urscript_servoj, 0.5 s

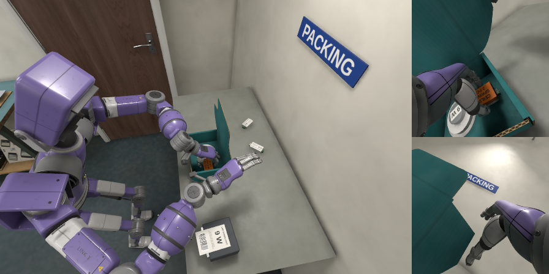R joints 98 49 -72 101 -15 -29 89, 698 -117 220, 77 29 -57, 54 19 82, 96, tips 15 -11 123, 21 105 124, 4 105 125, -13 106 122. L joints 103 26 -83 100 38 -82 76, 573 19 42, 0 0 -100, -100 -1 0, 52, tips 15 -12 125, 21 -79 126, 4 -79 125, -12 -79 122. Torso joints 361. Base. Camera 521 -446 848, 7 62 -78, 99 -15 -4
servoj([1.7028, 0.8504, -1.2577, 1.7665, -0.2610, -0.5148, 1.5527]) # right
rq_move(0) # right
set_thumb([0.015, -0.011, 0.123]) # right
set_index([0.021, 0.105, 0.124]) # right
set_middle([0.004, 0.105, 0.125]) # right
set_ring([-0.013, 0.106, 0.122]) # right
servoj([1.7973, 0.4481, -1.4431, 1.7502, 0.6629, -1.4274, 1.3201]) # left
rq_move(117) # left
set_thumb([0.015, -0.012, 0.125]) # left
set_index([0.021, -0.079, 0.126]) # left
set_middle([0.004, -0.079, 0.125]) # left
set_ring([-0.012, -0.079, 0.122]) # left
set_torso([0.361])
set_base([0.000, 0.000, 0.0000])

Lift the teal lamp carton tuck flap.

set_thumb([0.016, -0.011, 0.123]) # right
set_index([0.021, 0.105, 0.125]) # right
set_middle([0.004, 0.106, 0.125]) # right
servoj([1.8476, 0.4515, -1.3962, 1.7783, 0.7232, -1.4893, 1.2950]) # left
rq_move(116) # left
set_thumb([0.015, -0.013, 0.125]) # left
set_index([0.021, -0.080, 0.126]) # left
set_ring([-0.012, -0.080, 0.122]) # left
